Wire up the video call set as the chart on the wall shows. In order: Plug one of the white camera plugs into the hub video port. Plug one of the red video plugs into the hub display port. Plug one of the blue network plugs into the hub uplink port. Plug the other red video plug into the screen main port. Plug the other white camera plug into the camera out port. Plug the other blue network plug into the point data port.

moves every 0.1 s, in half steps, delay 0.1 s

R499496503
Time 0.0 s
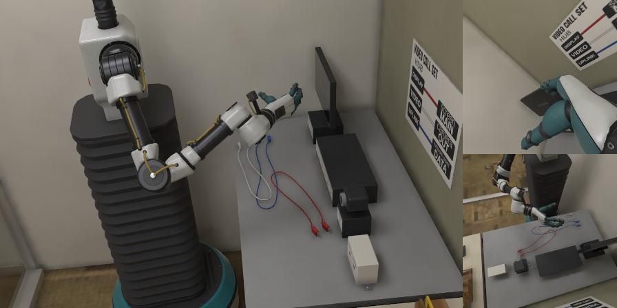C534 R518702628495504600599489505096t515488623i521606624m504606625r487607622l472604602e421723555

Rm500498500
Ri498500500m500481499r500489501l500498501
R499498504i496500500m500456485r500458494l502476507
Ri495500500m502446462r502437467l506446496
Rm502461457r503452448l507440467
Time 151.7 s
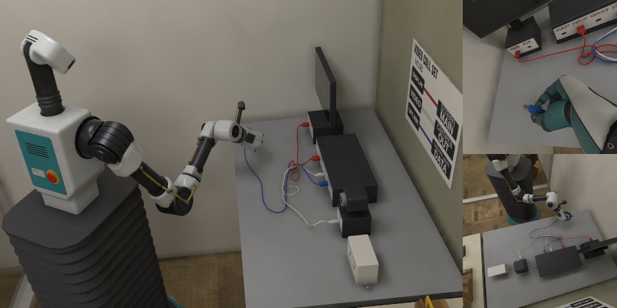C534 R491774675488549586589544487002t516534624i516558626m506544567r490541560l479541554e426768578

R499494469513506523500t501506498i501493498
R500496481509502514500i501494498
Rt500505499i500495498m500500501r500499501
Rm500499502l500500501
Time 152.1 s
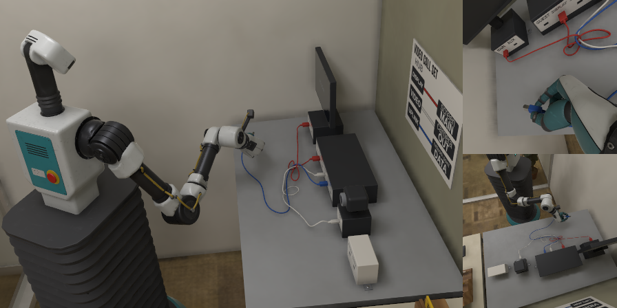C534 R491773668485538591579561488002t516534624i516558626m506545565r490542558l479541553e431768567

Rr500499502
hold
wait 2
R497494499
hold
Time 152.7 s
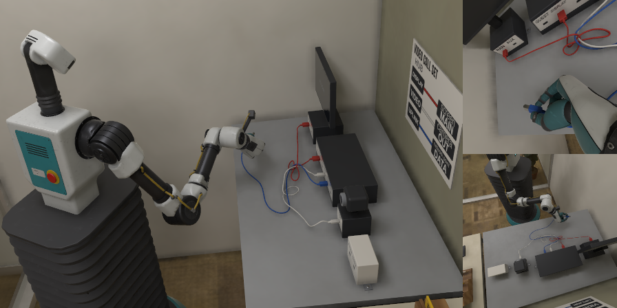C534 R491773668485537592578561488002t516534625i516558626m506544567r490541560l478540554e432767566

hold
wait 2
B500500499
B500497492
B499493481
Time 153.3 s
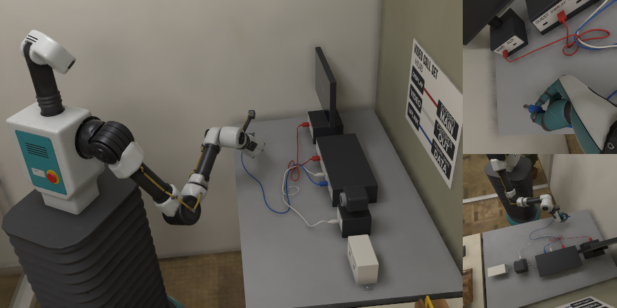C534 R492773668485537592578561488002t516534625i516558626m506544567r490541560l478540554e432767566

B498489468
B497486456
B497482446
B497479438
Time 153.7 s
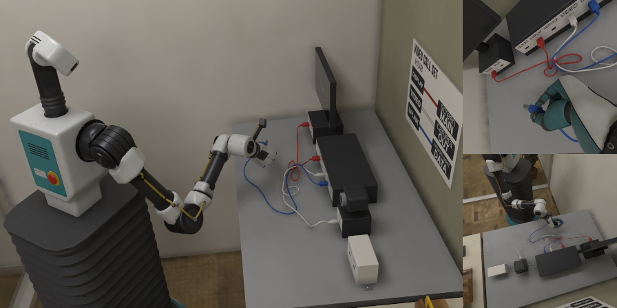C534 R505773649495537593577561479002t516534625i516558626m506544567r490541560l478540554e434767556

B496477431
B495476425
B495475422
B495474421
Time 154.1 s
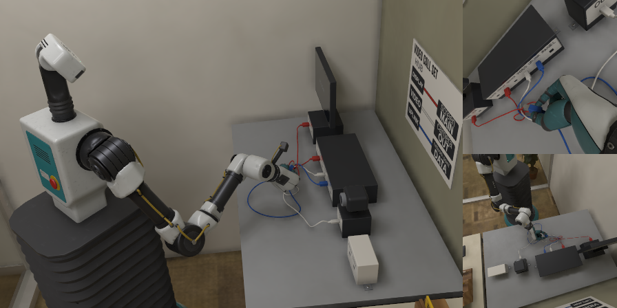C534 R525773609514537592571561464002t516534625i516558626m506544567r490541560l478540554e437767534

B495474422
B495475426
B496478433
B496481440
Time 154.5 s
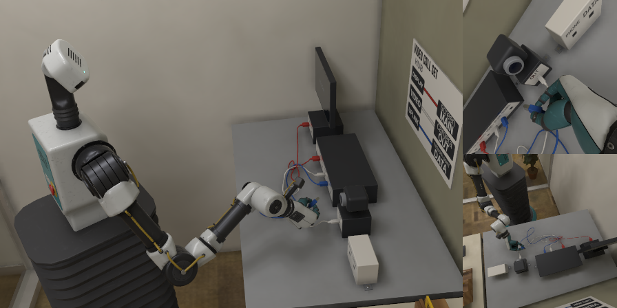C534 R537773561535537586561561449002t516534625i516558626m506544567r490541560l478540554e433767508

B497484449
B498486459
B499490472
R501498502500502500500 B499495484
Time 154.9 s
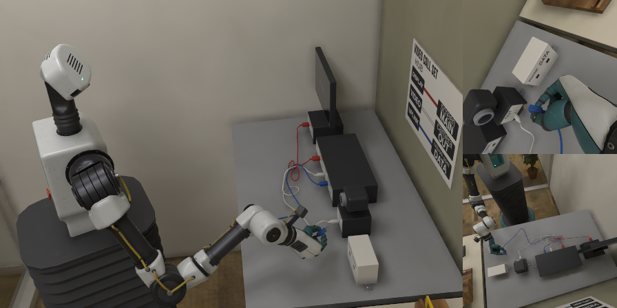C534 R538773531546537580553561441002t516534625i516558626m506544567r490541560l478540554e428767492

hold
hold
hold
hold
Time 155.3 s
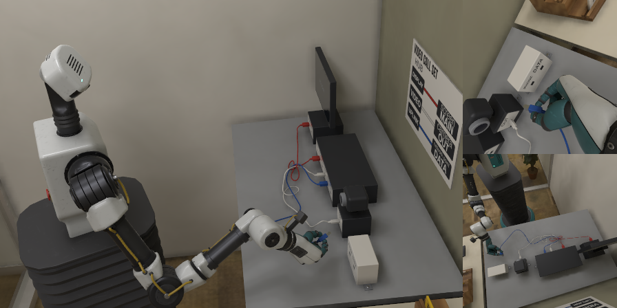C534 R538773528548537579552561440002t516534625i516558626m506544567r490541560l478540554e427768489

hold
hold
hold
hold
R499498496508502504500
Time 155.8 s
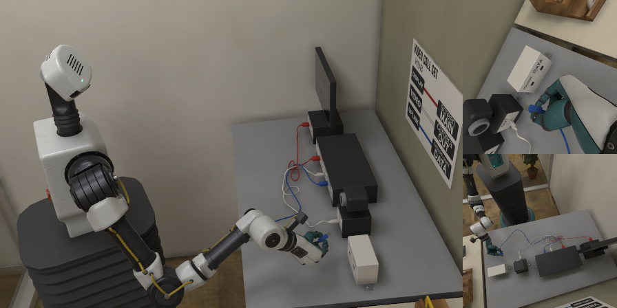C534 R538773528548537579552561440002t516534625i516558626m506544567r490541560l478540554e427767489

R498502488515506508500
R499506477523510514500
R498508473531512520500
R499510469537514524500
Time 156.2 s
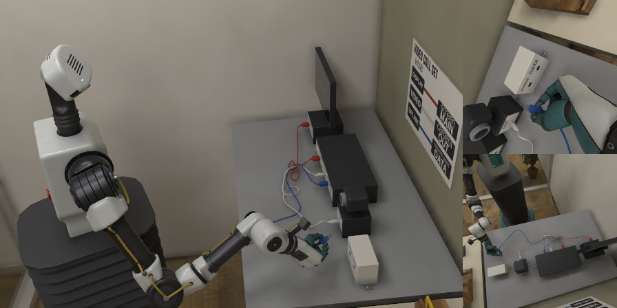C534 R539774525550532581545570444002t516534625i516558626m506544567r490541560l478540554e427766484

R500512466541514525500
R499512465541514525500
R498510465541516525500
R498512467541516525500
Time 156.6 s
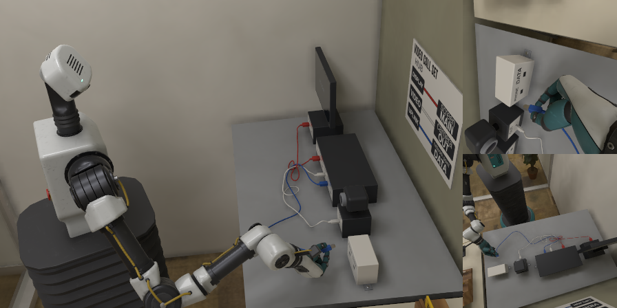C534 R539776518554518582526590464002t516534625i516558626m506544567r490541560l478540554e428760472

R501512468541514525500
R506514471536512522500
R511514476529512518500
R519518486519508513500
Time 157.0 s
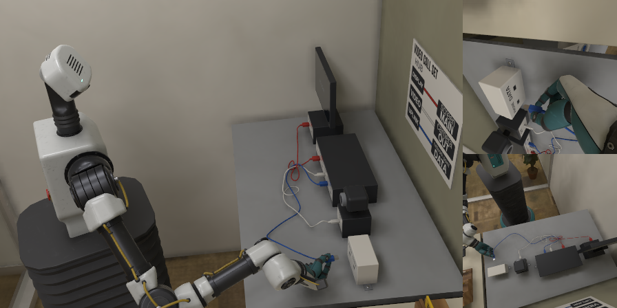C534 R540779511561504579506599490002t516534625i516558626m506544567r490541560l478540554e428754463

R524520495511504507500
R525518501
R523516501
R517510501500500500500
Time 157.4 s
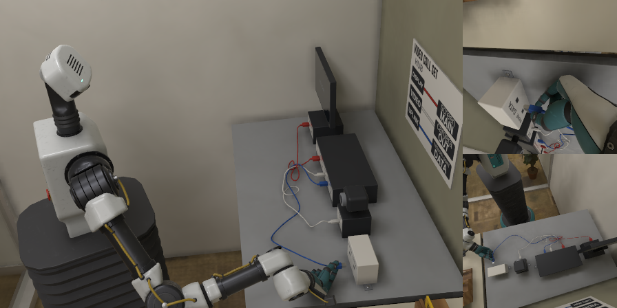C534 R546784509564500577499600500002t516534625i516558626m506544567r490541560l478540554e433754466

R509504501
R503498501
hold
hold
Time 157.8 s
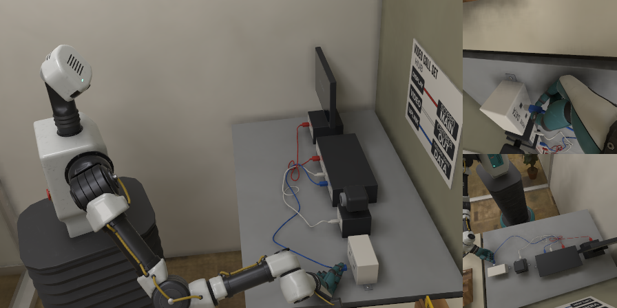C534 R549786509564500577499600500002t516534625i516558626m506544567r490541560l478540554e435754470

R499498503t502506498m500500501l501500501
R501498502
R504498501501500502500t501506498i501494498
R507500502t500507498i501493498m500500499r500501499l500500499
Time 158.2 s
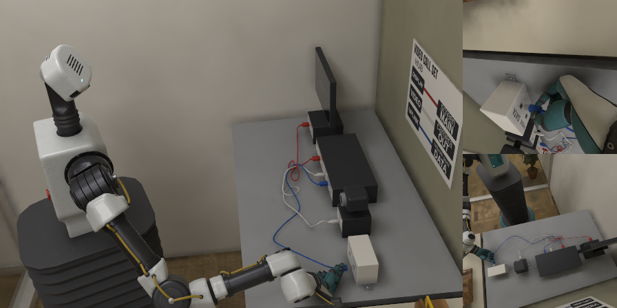C534 R549786509564501577499600500002t517534624i516558626m507544568r490541560l479540555e436754470

R507500502502500499500t500506498i501494498
R503498501
R503498501i501493498
R504500501t500507498i501492498m500501499r500500499
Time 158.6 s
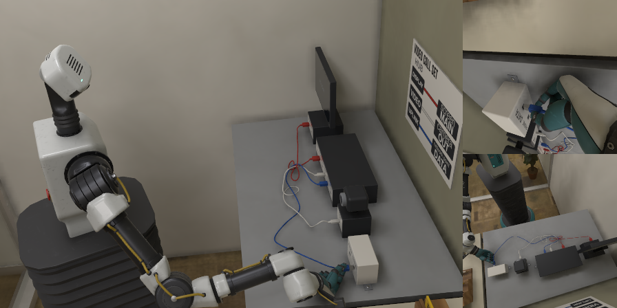C534 R550786509564501577498600500002t517534624i516558626m507544567r490542559l479540554e438754472

R503500501m500501498l500501499
Rr500500498
hold
hold
R501498502t501514496i503485495
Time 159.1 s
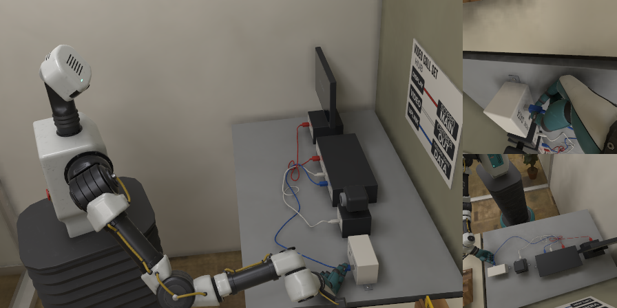C534 R551786509564501577497600500002t517534624i516558626m507545565r490542558l478541553e438754473

R503496501t502523491i504476490
R503494503t503528488i505472486m500500499l500500499
R505492503m500500498r499501499
R508490504i504471485l500500499
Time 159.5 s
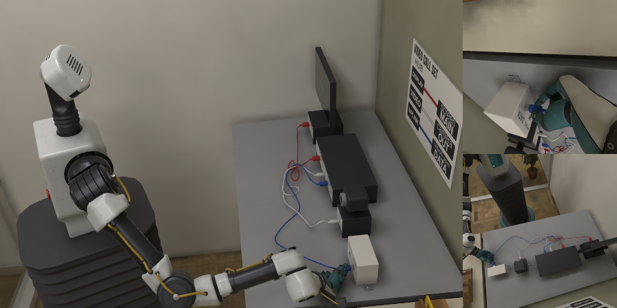C534 R551786509564502577497600500000t517536624i517557626m507545565r490542557l478541552e439754473

R509488503i504472486r500501499
R511486503i505472486m500500499
R511484503
R512484505
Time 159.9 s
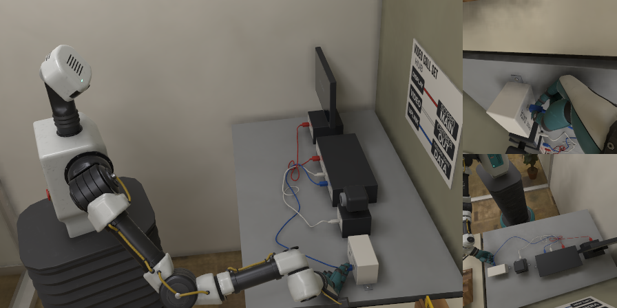C534 R553786509564501577497600501000t516536624i516558626m507545563r490543556l478541552e440753474

R514484504
R516484505
R519482507
R519484507
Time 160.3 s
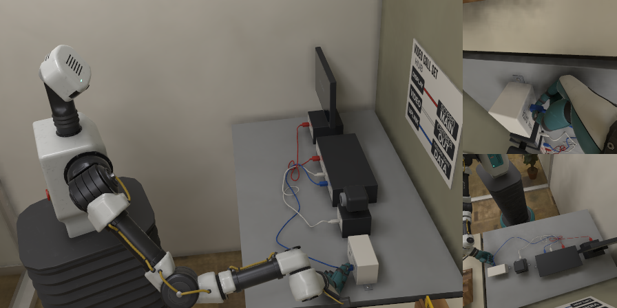C534 R554786509564502577497600501000t515537623i516559626m507545563r490543556l478541552e441753475

Rt506524490
R513484507
hold
hold
R510486505
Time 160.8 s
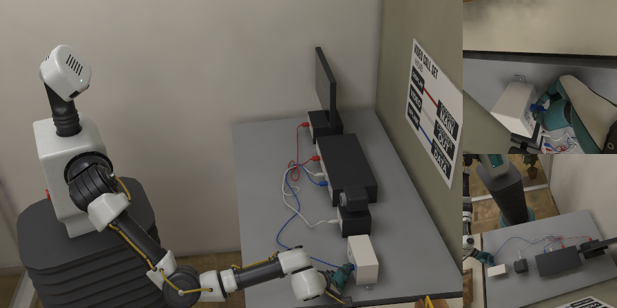C534 R554785509564502577497600501000t515538623i516559626m507545563r490543556l478541552e442752476

R508488504
R503490503499500498500
R499494503
R497496503
R494496502500500500500
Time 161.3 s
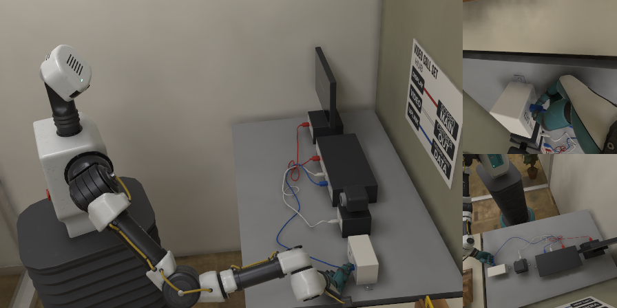C534 R554786509563502577497600500000t516537624i516558626m507545563r490543556l478541552e442753475

R494496502
Rt504522491i505473488l500501499
Rt503514495i503481493r500500499
Rt502512496i502484494
Rt502516494i503481492
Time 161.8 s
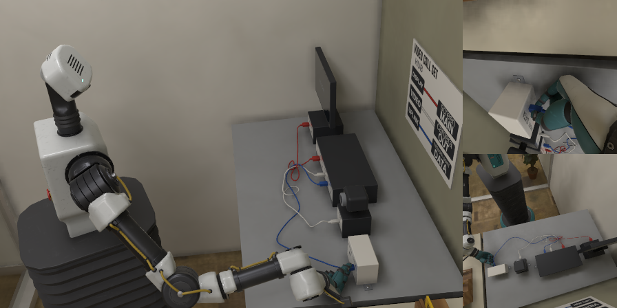C534 R554786509563502577497600500001t517535624i516558626m507545563r490543556l478542551e441753475

Rt502513496i503484494
Rt502511496i502487495
Rt501504499i501496499
Rt500499500i499501500
Rt500497500i500503500
Rt500495500i499504500
Rt499492500i499508499m500499505r500498504l500500503
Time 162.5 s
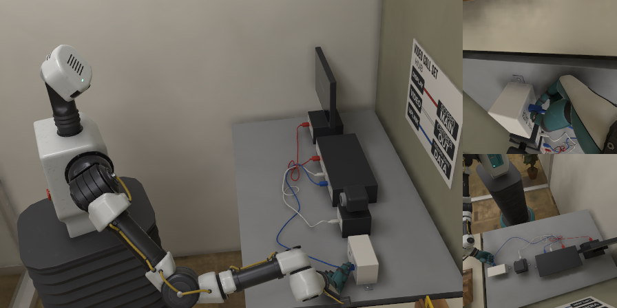C534 R554786509563502577497600500005t517533624i516561626m507545563r490543556l478542551e441753475

Rt498495500m500499504r500499503l500499504
Ri500503500m500499507r500498506l501497506
R496498499t499500500i500501500r500499504l501499503
R492498496m499501504l501498503
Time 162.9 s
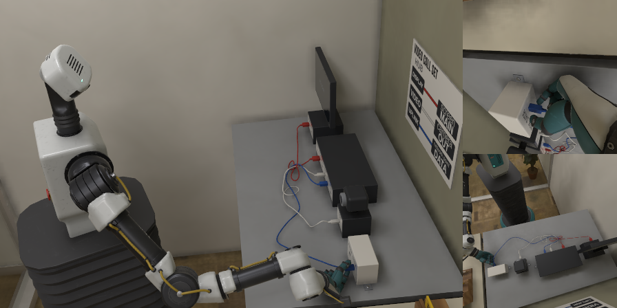C534 R554786509563502577497600500013t515527624i515566626m507543569r490541561l478540556e441753475

R489496491m499500502r500500502l501499503
R485496484m500500502r500500502
R481492481i500502500m500500502r500500502
R475486479496500499500m500500502r500500502
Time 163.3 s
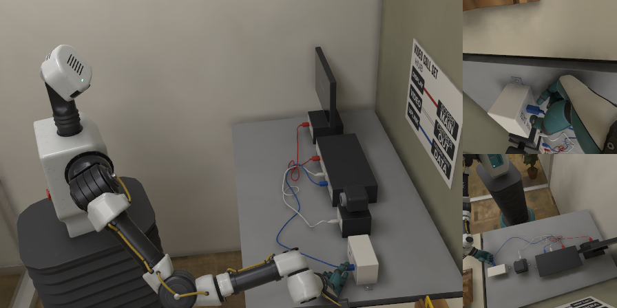C534 R552786507563502577496600500012t515527624i515566625m506543572r490540564l479539559e440753472

R472476477489500499500
R467462481480500498500
R464450484474500498500i500499500
R463444488470500499500
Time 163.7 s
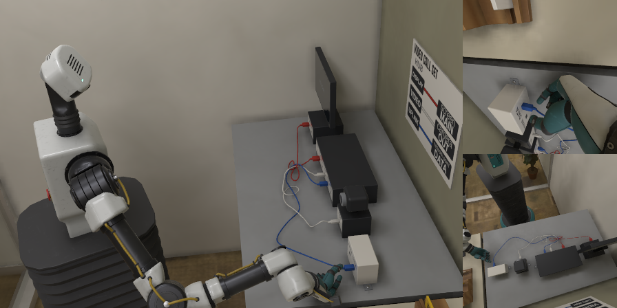C534 R546781502564510576497599490013t515527624i515567625m506543574r490540566l479539559e434751464

R464442490468500499500
R471450494472500498500
R479464498479500498500
R488480502
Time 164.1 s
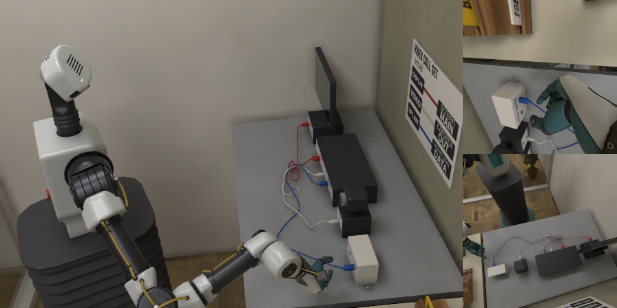C534 R539771500564525573498595469013t515527624i515566625m506543574r490540566l479539559e430747455

R496490501
R498496501500498500500
hold
hold
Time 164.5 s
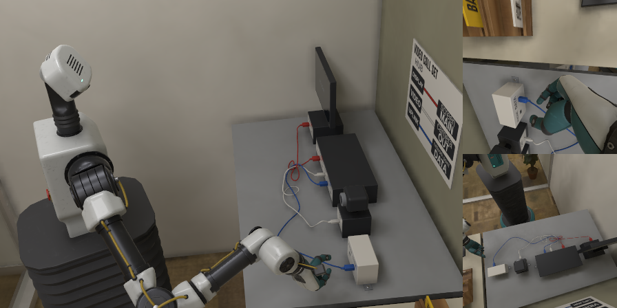C534 R538770500564527572498594466013t515527624i515566625m506543574r490540566l479539559e430746454

R499488503t500494500i500507500
R499476503t500482500i500518500
R499462503t500482500i500517500
R499456503t500488500
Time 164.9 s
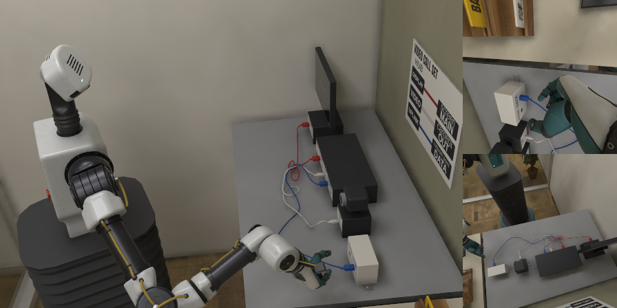C534 R538767500564527572498594466030t515516625i515579625m506543574r490540566l479539559e430745454

R498460501
R498468501
hold
R499492503
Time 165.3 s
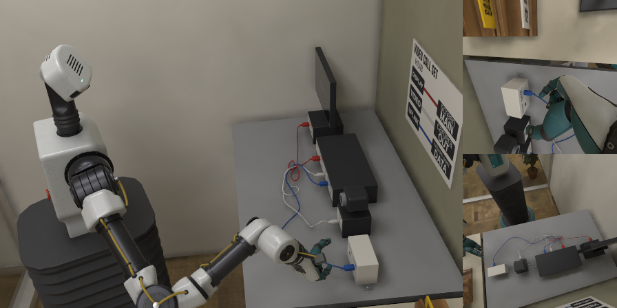C534 R538760500564527572498594466041t515508625i515585625m506543574r490540566l479539559e432740451

hold
hold
hold
hold
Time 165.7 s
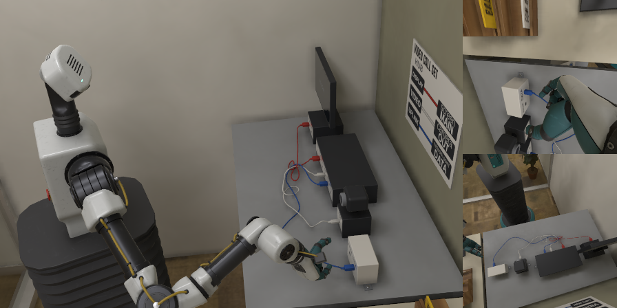C534 R538760500564527572498594466041t515508625i515585625m506543574r490540566l479539559e432740451

hold
hold
hold
hold
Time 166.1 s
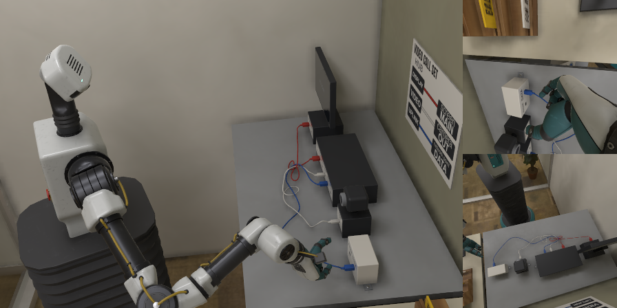C534 R538760500564527572498594466041t515508625i515585625m506543574r490540566l479539559e432740451

done
